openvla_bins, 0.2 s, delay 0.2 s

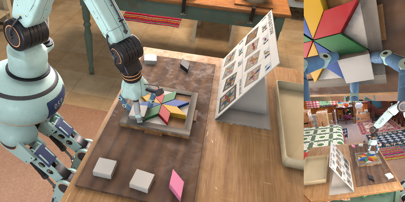R -41 35 1099, 13 72 69, -83 45 -32, 61, tips 0 -39 141, 33 19 140, -33 19 141. Base. Camera 750, 4 -79 -62

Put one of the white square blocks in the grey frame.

128 128 128 128 128 128 114 128 125 131 131 130 131 125 130 131 128 128 128
